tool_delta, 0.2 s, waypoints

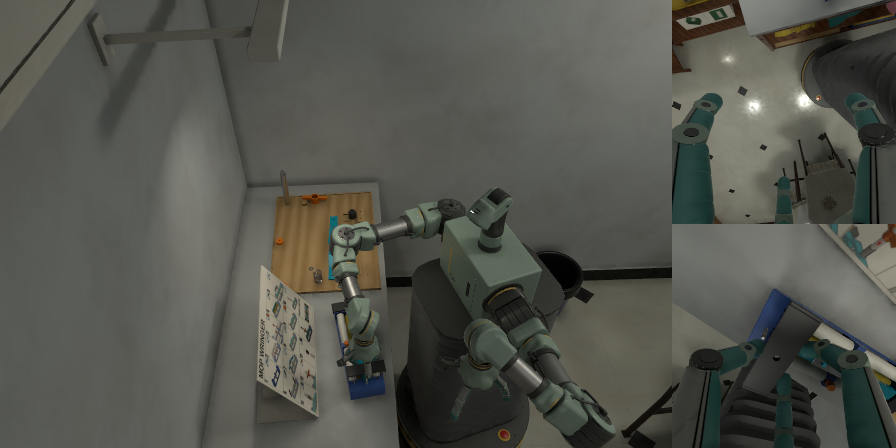R 4 1512 883, 0 100 1, -16 -1 99, 44, tips 0 -33 146, 24 15 146, -25 14 146. L 273 1295 673, 0 100 0, -30 0 95, 142, tips 0 82 147, 71 -41 147, -71 -41 147. Base. Camera 1624, -4 71 71, 100 6 0

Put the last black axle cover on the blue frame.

R500495504501500500485t500509497i497493498m502494499 L500500500 B500500500
